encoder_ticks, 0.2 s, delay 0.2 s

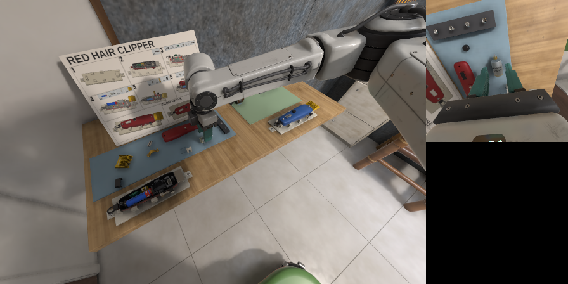R joints 46 92 -104 117 85 -77 -19, 812 33 895, 0 0 -100, -100 -3 0, 37. Torso joints 393. Base. Head -28 54. Camera 506 161 1304, 51 -27 -81, -47 -88 0
2567,3091,869,3383,3015,1168,1826,37,393,0,0,2048,1730,2667

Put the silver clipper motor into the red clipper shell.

2564,3081,859,3380,3002,1172,1829,37,393,0,0,2048,1730,2667
